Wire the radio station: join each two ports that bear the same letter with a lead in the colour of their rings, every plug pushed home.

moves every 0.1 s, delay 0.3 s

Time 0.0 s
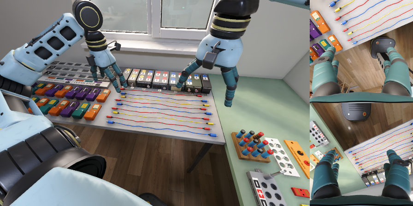C546 R533552309500600500416500555112t519434631i519566631m481566631r481434631e574511245 L454573345500600500583500445112t519566631i519434631m481434631r481566631e399551304 E533546

R500500498 L500499498
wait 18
R501496498 L501497499
R501490498e499492501 L501490499e500490500
R501481498e499483501 L500481499e500481500
R500472499e498475501 L500472498e500473500
R500467498e497471501 L500467498e500469500
R500467498e498471501 L500467498e501468500
R500468498e498471501 L500468499e500468500
R500470499e499472501 L500469499e500470500
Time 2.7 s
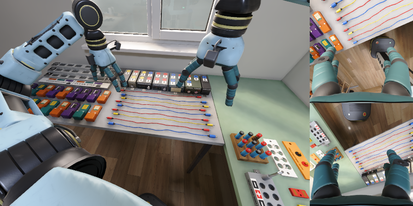C546 R533552309500600500416500555112t519434631i519566631m481566631r481434631e574510245 L454572345500600500583500445112t519566631i519434631m481434631r481566631e399551304 E533546

R500474499e500473501 L501473499e500473500
R500482498e501478501 L500481498e499480500
hold
L500496498
hold
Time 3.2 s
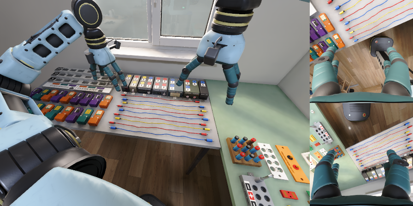C546 R533551309500600500416500555112t519434631i519566631m481566631r481434631e573510245 L454572345500600500583500445112t519566631i519434631m481434631r481566631e399550304 E533546

R501499499
hold
hold
R505504496t500507500i500493500m500493500r500507500 Lt500493500i500507500m500507500r500493500
R510511493501500500500t500512500i500488500m500488500r500512500 Lt500488500i500512500m500512500r500488500
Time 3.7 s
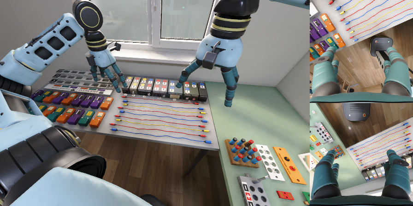C546 R533552309500600500416500555112t519434631i519566631m481566631r481434631e574511245 L454573345500600500583500445112t519566631i519434631m481434631r481566631e399551304 E533546

R520524488503499498500t500511500 Lt500488500i500512500m500512500r500488500
R530536484506499497500t500511499i500489499m500489499r500511499 Lt500489500i500511500m500511500r500489500
R539547480509498495500t500511500i500489500m500489500r500511500e542504474 Lt500489500i500511500m500511500r500489500
R543553477511498494500t500511495i500489497m500489497r500511497 L501499498t500489495i500511497m500511497r500489497
R545557475512498492500t500513489i500488491m500488491r500512491 Lt500489490i500511493m500511493r500489493
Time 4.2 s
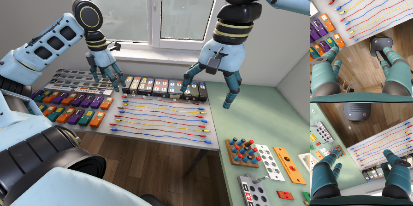C546 R536555308500600501416500555096t519445631i519556632m481556632r481444632e578511243 L454573345500600500583500445096t519556631i519443631m481443631r481556631e399551304 E533546

R545558474513498492500t500517483i500486486m500486486r500514486 Lt500484483i500513486m500513486r500487486
R545558475513497492500t500514484i500484483m500484483r500516483e536511467 Lt500485484i500516483m500516483r500484483
R545559475514497492500t500510488i500487486m500487486r500513486e532513467 Lt500488488i500513486m500513486r500487486
R546559475514497492500t500504495i500491490m500491490r500509490e529515468 Lt500493493i500510489m500510489r500490489
R546559475513497492500t500503497i500497496m500497496r500503496 Lt500498498i500504496m500504496r500496496
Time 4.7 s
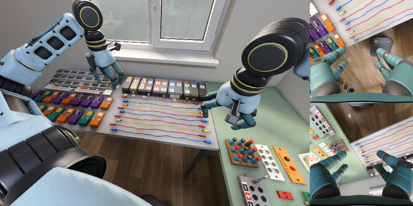C546 R552576300509598516415500553060t519464622i519539625m481539625r481461625e595514232 L454573345500600500583500445062t519538622i519460626m481460626r481540626e399551304 E533546

R545557475513497492500t500502498i500498497m500498497r500502497 Lt500498498i500502497m500502497r500498497
R543555476512497492500t500503499i500497499m500497499r500503499e530537472 Lt500501500i500499500m500499500r500501500
R538549478510498494500t500510495i500485492m500485492r500515492e530546472 Lt500494497i500509496m500509496r500491496
R532542482507499495500t500504498i500494497m500494497r500506497e527550474 Lt500499499i500502498m500502498r500498498
R525531487505500497500t500498501i500501500m500501500r500499500e519541478 Lt500493496i500511495m500511495r500489495
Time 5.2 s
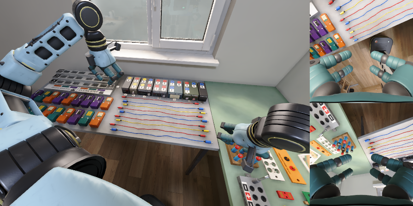C546 R571600292519592535413499549036t519475610i519526611m481526611r481474611e607521219 L453573345500600500583500445035t519525610i519474611m481474611r481526611e399551304 E533546

R518521491t500495502e512530483 Lt500502501i500498500m500498500r500502500
R510511494
Ri500503501m500503501r500497501
hold
hold
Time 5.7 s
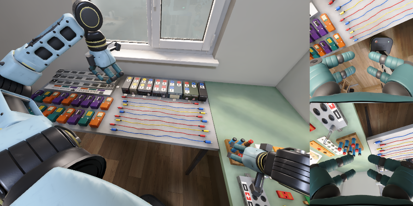C546 R583616286523587544412499547028t519477609i519521608m481521608r481479608e616537209 L453573346500600500583500445024t519520607i519481608m481481608r481519608e398552304 E533546

hold
hold
hold
R501499498
hold
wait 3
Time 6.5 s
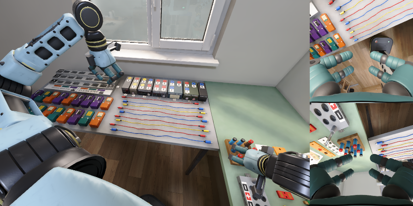C546 R584617285524586544412500548032t519476609i519524609m481524609r481476609e617539207 L453573346500600500583500445032t519524609i519476609m481476609r481524609e399552304 E533546

L500500499501501500500
L501504501501504500500
L502508503502508500500
L504514506503513501500
L506520509505518501500
Re500499500 L509526511506524501500e501510502
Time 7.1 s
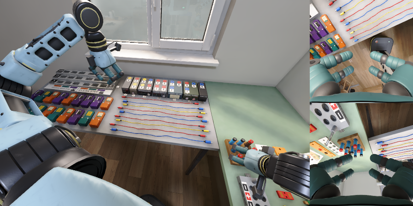C546 R585617285524586544412500548032t519476609i519524609m481524609r481476609e617539207 L454574346500600500582500443032t519524609i519476609m481476609r481524609e399552304 E533546

L512531512507530502500e502514502
L516534513509537503500e505516505
L521537513510543504500e505517505
L527540513511549505500e506517506
L533541511513554506500e509517508
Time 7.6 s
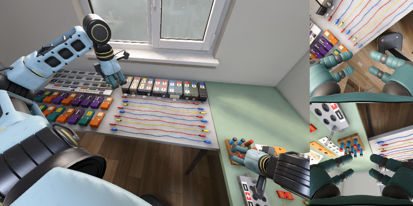C546 R585617285524586544412500548032t519476609i519524609m481524609r481476609e617539207 L457583350499600507562506422032t519524609i519476609m481476609r481524609e399554304 E533546

L540540508514559508500e511518510
L546538505516563510500e512517511
L551534501517567511500e515513513
L555531496519569513500e515511513
L556527491520570514500e517506514
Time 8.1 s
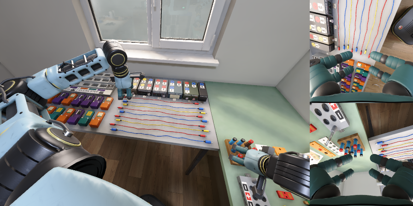C546 R585617285524586544412500548032t519476609i519524609m481524609r481476609e617539207 L468599356501597523496523403032t519524609i519476609m481476609r481524609e401561307 E533546

L557523486521569515500e516504514
L555520482521567516500e517500515
L551517479522564516500e517498514
L546514477522560516500e515496513
L539511477521555515500e513497510
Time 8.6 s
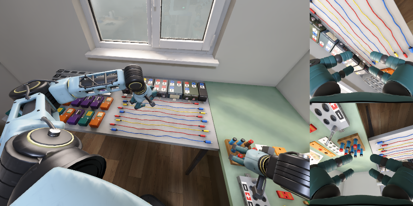C546 R585617285524586544412500548032t519476609i519524609m481524609r481476609e617539207 L490611355514590541417533455032t519524609i519476609m481476609r481524609e408566312 E533546

L533509477519548514500e512494510
L526508478516541512500e510494508
L520506481514534510500e508495506
L514505485511526507500e506495504
L509503490507517505500
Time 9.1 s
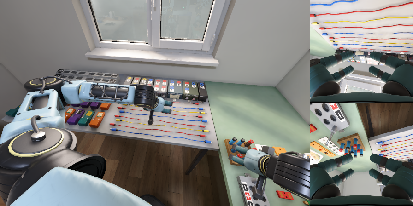C546 R585617285524586544412500548032t519476609i519524609m481524609r481476609e617539207 L508617346531582549407514535032t519524609i519476609m481476609r481524609e414565317 E533546

L505501494
L502500497502504501500
hold
hold
hold
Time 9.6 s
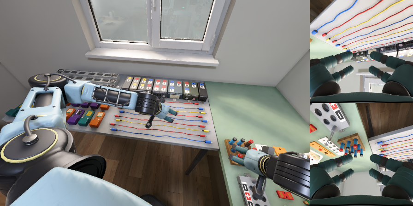C546 R585617285524586544412500548032t519476609i519524609m481524609r481476609e617539207 L513618342538579548421500561032t519524609i519476609m481476609r481524609e416563319 E533546

hold
hold
hold
L499499498
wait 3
Lm500505503r500495503
Lm500508505r500492505
Lm500508505r500492505
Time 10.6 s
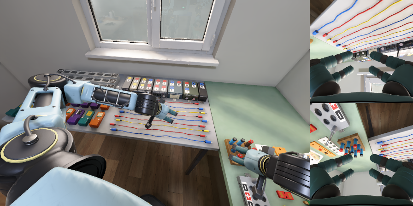C546 R585617285524586544412500548032t519476609i519524609m481524609r481476609e617539207 L512618342538579549422500562032t519524609i519476609m481476609r481524609e416563319 E533546

Lm500509505r500491505
Lm500509504r500491504
Lm500509504r500491504
Lm500510503r500490503
Lm500507504r500493504
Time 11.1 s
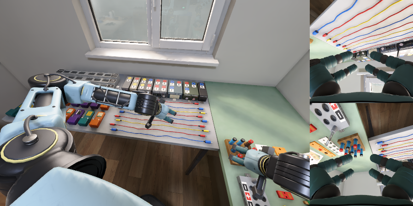C546 R585617285524586544412500548032t519476609i519524609m481524609r481476609e617539207 L512618342538579548422500562032t519524609i519476609m481485615r481515615e416563319 E533546

Lm500503505r500497505
Lm500499505r500501505
Lm500496506r500504506
Lm500495506r500505506
Lm500494506r500506506
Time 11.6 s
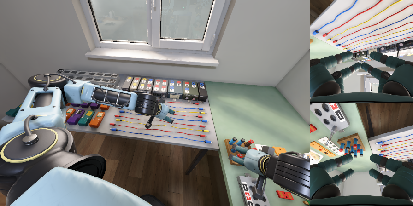C546 R585617285524586544412500548032t519476609i519524609m481524609r481476609e617539207 L512618342538579548422500562032t519524609i519476609m481493622r481507622e416563319 E533546

Lm500493505r500507505
Rm500492505r500508505
hold
Rm500492505r500508505
Rm500491504r500509504
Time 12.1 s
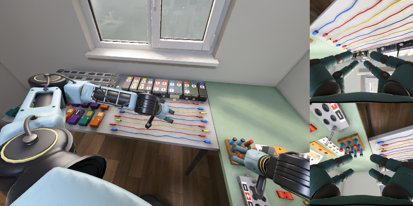C546 R585617285524586544412500548032t519476609i519524609m481524609r481476609e617539207 L512618342538579548422500562032t519524609i519476609m481485630r481514630e416563319 E533546

Rm500491504r500509504
Rm500491504r500509504
Rm500490503r500510503
Rm500495504r500505504
Rm500499505r500501505
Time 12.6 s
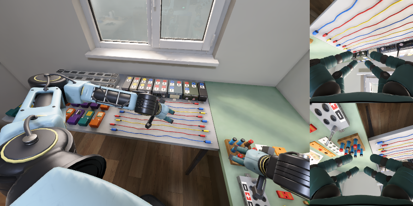C546 R585617285524586544412500548032t519476609i519524609m481512617r481488617e617539207 L512618342538579548422500562032t519524609i519476609m481483631r481517631e416563319 E533546

Rm500502505r500498505
Rm500504506r500496506
Rm500505506r500495506
Rm500506505r500494505
Rm500506505r500494505
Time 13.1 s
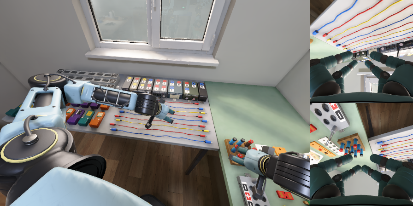C546 R585617285524586544412500548032t519476609i519524609m481508624r481492624e617539207 L512618342538579548422500562032t519524609i519476609m481483631r481517631e416563319 E533546

hold
Rm500503502r500497502 B504501502
B510502506
B518504511
B525506516
